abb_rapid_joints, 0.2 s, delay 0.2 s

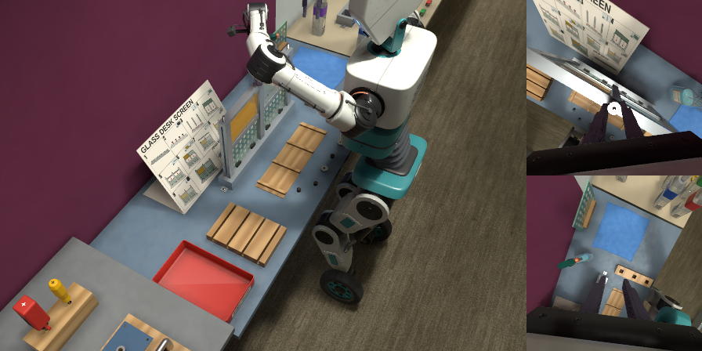R joints 119 53 -93 95 -70 108 -60, 439 -291 1118, 0 0 -100, -97 -25 0, 39. L joints 126 20 -114 89 123 -82 98, 465 85 1057, 0 0 -100, 63 -78 0, 29. Torso joints 354. Base. Camera -197 1227 2108, 31 -56 -77, -87 -48 -1
T_ROB_R: MoveAbsJ [119.3,53.2,-93.3,95.3,-69.9,108.2,-59.7], vmax, fine, tool0;
T_ROB_R: g_MoveTo 38.9;
T_ROB_L: MoveAbsJ [125.5,20.5,-113.9,88.9,123.4,-82.3,98.1], vmax, fine, tool0;
T_ROB_L: g_MoveTo 29.1;
Set_torso [354.2];
Set_base [0.0,0.0,0.0];

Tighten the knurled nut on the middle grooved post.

T_ROB_R: MoveAbsJ [119.3,53.2,-93.2,95.2,-69.8,108.3,-59.7], vmax, fine, tool0;
T_ROB_L: MoveAbsJ [121.6,22.0,-108.3,89.0,119.2,-85.8,61.8], vmax, fine, tool0;
T_ROB_L: g_MoveTo 0.1;
Set_torso [353.4];
Set_base [-0.2,0.0,0.0];
